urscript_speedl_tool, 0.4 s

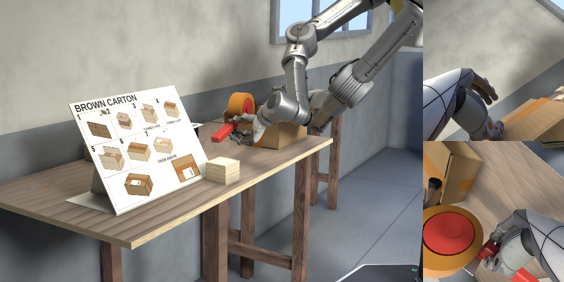R 70 365 1720, -83 0 56, 21 93 31, 16, tips 16 33 134, 25 67 135, 6 65 134, -11 64 130. L 257 347 2032, -58 58 57, 42 81 -40, 42, tips 14 -24 131, 25 -82 135, 7 -82 135, -12 -83 131. Base. Camera 485, 0 24 97, 100 0 0

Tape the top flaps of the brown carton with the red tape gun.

speedl(in_tool([0.000, 0.000, 0.000, 0.00, 0.00, 0.00]), a=5) # right
rq_move(252) # right
set_thumb([0.000, 0.000, 0.000]) # right
set_index([0.000, 0.000, 0.000]) # right
set_middle([0.000, 0.000, 0.000]) # right
set_ring([0.000, 0.000, 0.000]) # right
speedl(in_tool([0.000, 0.000, 0.000, 0.00, 0.00, 0.00]), a=5) # left
rq_move(111) # left
set_thumb([0.000, 0.000, 0.000]) # left
set_index([0.000, 0.000, 0.000]) # left
set_middle([0.000, 0.000, 0.000]) # left
set_ring([0.000, 0.000, 0.000]) # left
set_base([0.000, 0.000, 0.000])
